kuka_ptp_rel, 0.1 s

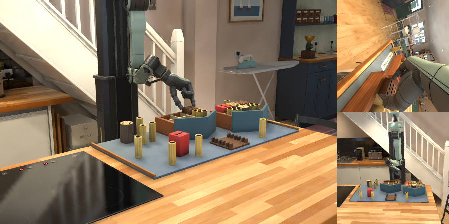R joints 28 -14 128 48 -94 -112, 446 -15 1046, 58 -6 -81, 11 99 1, 38, tips 20 16 149, 19 95 150, 8 53 81, -13 50 71. Torso joints 831. Base. Camera 1713 -1405 1494, -69 68 -25, 71 71 0

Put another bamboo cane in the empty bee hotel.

PTP_REL {A1 -1.58, A2 1.29, A3 0.42, A4 -1.06, A5 0.07, A6 3.73}
GRIP(34.8)
SET_thumb({thumb_x 0.1, thumb_y 3.2, thumb_z 0.0})
SET_index({index_x 0.5, index_y -2.6, index_z 0.0})
SET_middle({middle_x 0.0, middle_y -0.1, middle_z 2.3})
SET_ring({ring_x 0.0, ring_y -0.5, ring_z 2.0})
